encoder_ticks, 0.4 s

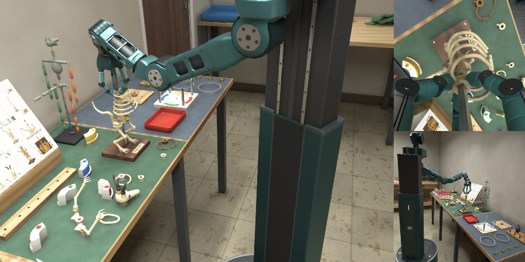R joints 74 56 62 -28 -89 -143, 184 -585 1038, -4 3 -100, 49 87 1, 18, tips 0 -16 151, 17 10 152, -15 8 151. Torso joints 704. Base. Camera 760 601 1592, -54 -68 -50, -77 64 -4
2894,2688,2749,1724,1033,415,18,0,-16,151,17,10,152,-15,8,151,704,0,0,2048

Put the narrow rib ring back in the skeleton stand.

2894,2674,2740,1723,1055,427,20,0,-17,151,18,10,152,-16,8,151,704,0,0,2048
